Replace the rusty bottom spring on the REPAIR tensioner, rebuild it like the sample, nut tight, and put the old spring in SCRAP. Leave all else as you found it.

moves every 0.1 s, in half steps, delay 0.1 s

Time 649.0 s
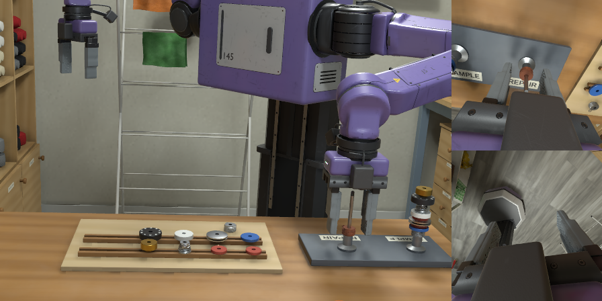C514 R413555626500600500427500569094e479450637 L554596491500600500400500493048e625519532

hold
hold
L500500500500500500460
L500500500500500500460
L500500500500500500460
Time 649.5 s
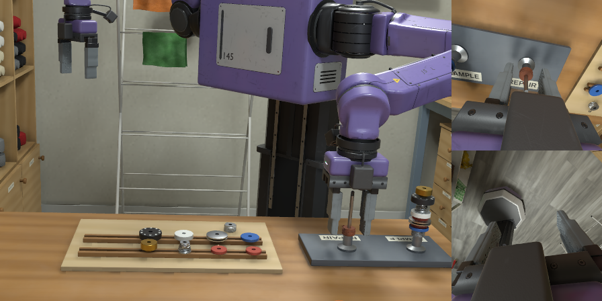C514 R413555626500600500427500569094e479450637 L554596491500600500400500493028e625519532

L500500500500500500490
L500496500500500500490
L502476501500500500490
L500452500
L500430500
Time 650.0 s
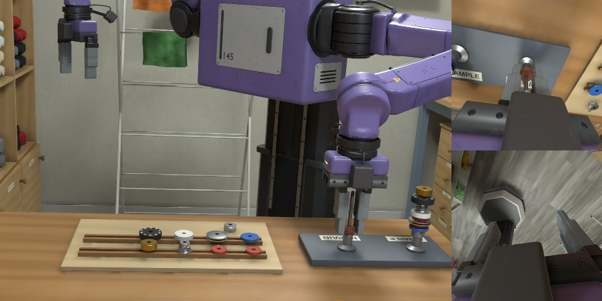C514 R413555626500600500427500569094e479450637 L554595491500600500400500493021e625519532

L499418502
L499412502
L500414496
L490432469497506501500
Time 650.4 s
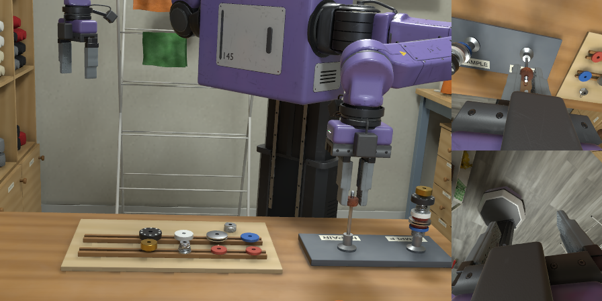C514 R413555626500600500427500569094e479450637 L554581491500600500400500493021e626519534

L483460437493510501500
L473494408490514502500
L470522391488516501500
L467538383488516501500
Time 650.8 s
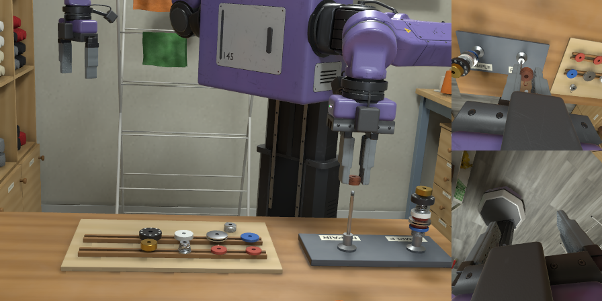C514 R413555626500600500427500569094e479450637 L552572482499600497400499498021e623518529

L468542381487516500500
L467542383487516500500e434508449
Re500502500 L467542383487516500500e430514452
L468542381487516500500
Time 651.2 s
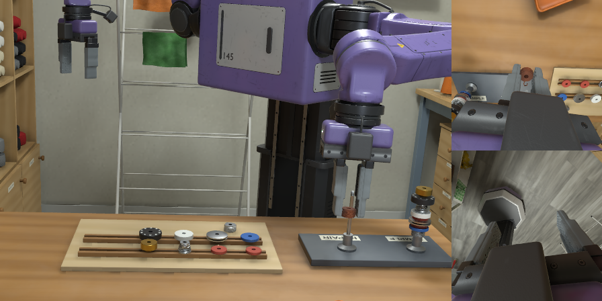C514 R413555626500600500427500569094e479450637 L546579461498600491400499508021e611518519

L467544383486516502500
L468550385486516502500
L471554393487514500500
L479556417
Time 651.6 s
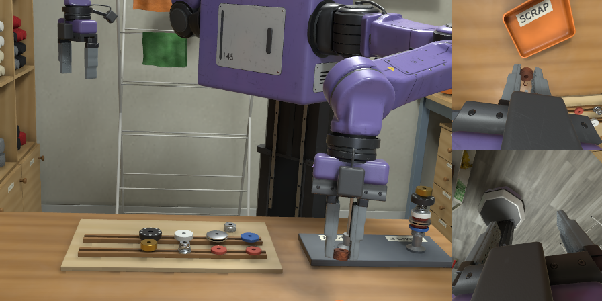C514 R413555626500600500427500569094e479450637 L540586440496599485402499518021e596521511

L487552443494504499500
L494536471496502500500
L499518488
hold
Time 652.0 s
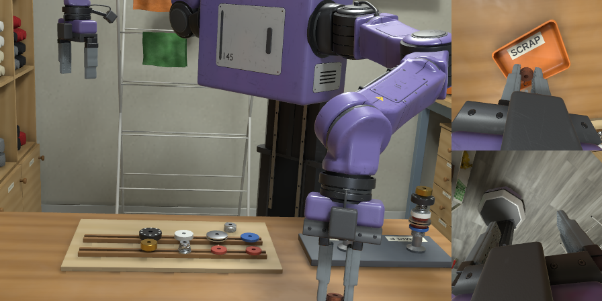C514 R412555626500600500427500569094e479450637 L536595428495598482403500522021e584525508

hold
hold
L500522496496500500500
L501540494490500502500
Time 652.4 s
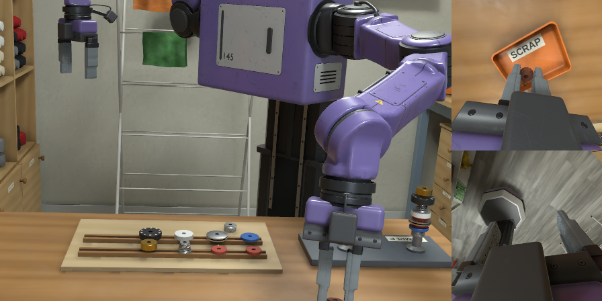C514 R413555626500600500427500569094e479450637 L537596428495598481403500523021e584525508

L501546494
L502534496495500502500
L501518498
hold
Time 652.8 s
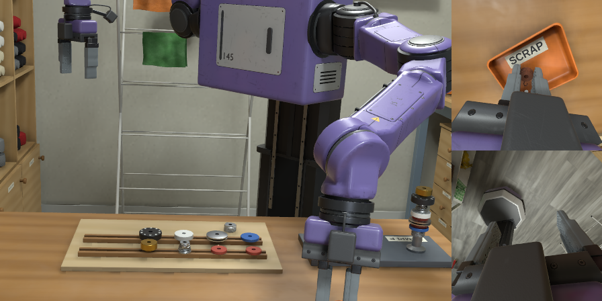C514 R413555626500600500427500569094e479450637 L537602427495597477403500523021e583527508

hold
hold
L499500502500500500519
hold
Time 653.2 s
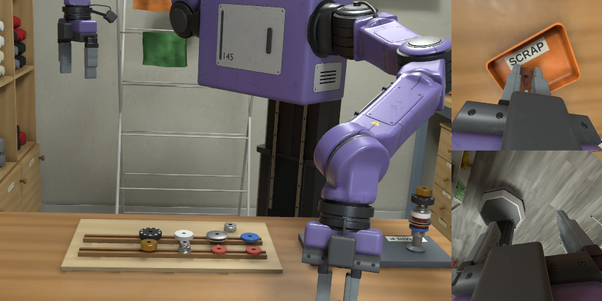C514 R413555626500600500427500569094e479450637 L537604427494597476403500523021e583527508

L500498500
hold
hold
L500498500
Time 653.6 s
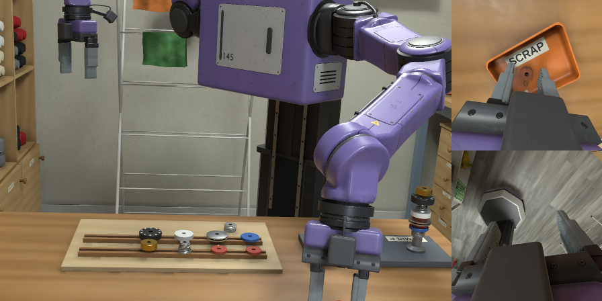C514 R413555626500600500427500569094e479450637 L537604427494597476403500522040e583527508

L500482500e509500504
L499454502
L492436521
L478438556
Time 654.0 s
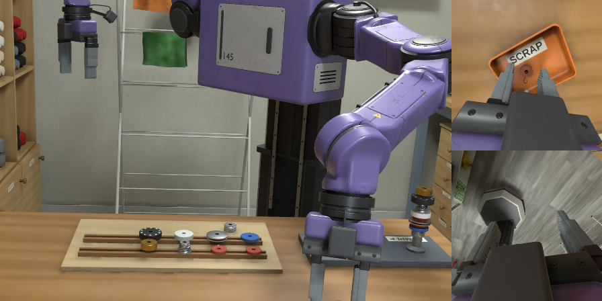C514 R412555626500600500427500569094e479450637 L537599427494597476403500522040e585527508

L465460594503496499500
L455482618507492499500
L451496627513488500500e532492511
L449502631515486501500e521498508
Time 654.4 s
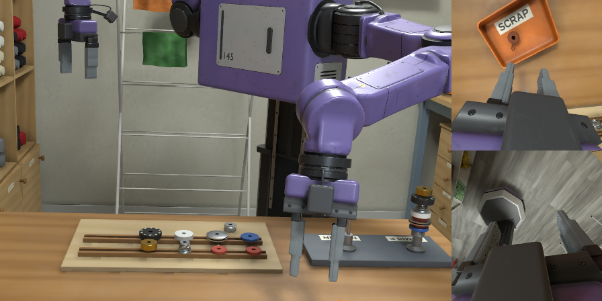C514 R413555626500600500427500569094e479450637 L530592443495597477402500520040e594522510

L449502631515484501500e514498504
L451502632515484501500e505498503
L451504632516484499500e498500499
L451502632516484499500e493498497
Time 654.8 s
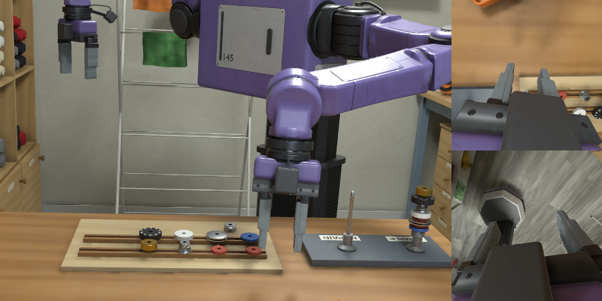C514 R413555626500600500427500569094e479450637 L521592467497599485401498510040e597521511

L450504634514486498500e481502493
L450502634514484498500
L451504632514484498500
L452504630514484498500
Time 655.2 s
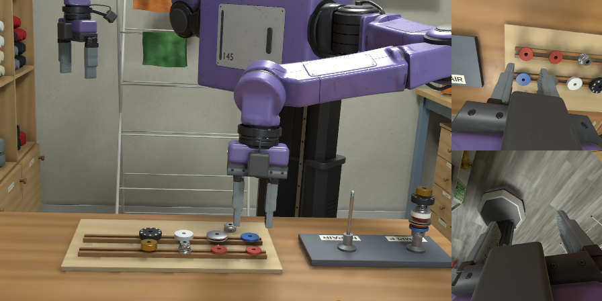C514 R412555626500600500427500569094e479450637 L514593487498600492400498502040e595521511

L459514611512488497500
L470532579
L484538543504498500500e482518496
L493528519
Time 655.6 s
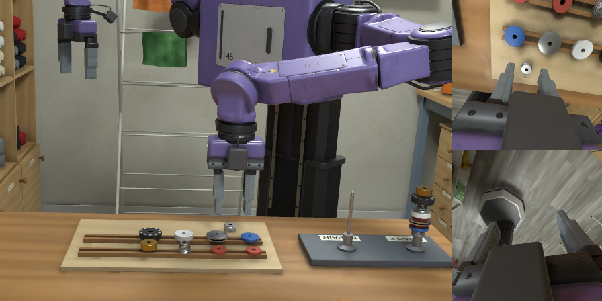C514 R412555626500600500427500569094e479450637 L506596508501600499400500493040e588521508

hold
hold
hold
hold
